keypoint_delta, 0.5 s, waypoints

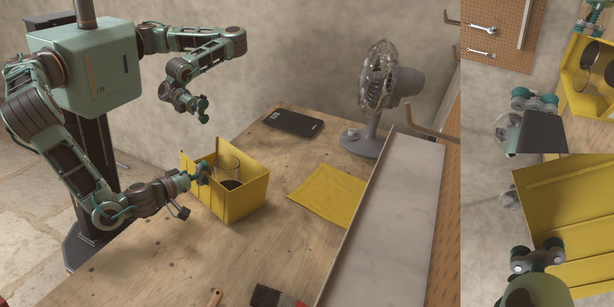R -48 558 729, 77 3 64, -2 100 -2, 0. L -59 465 907, 65 -3 -76, 2 100 -1, 40. Camera 681, 2 56 83, 100 -4 0

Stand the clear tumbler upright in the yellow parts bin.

R553502446501496499502496499 L501500500501501500501501500
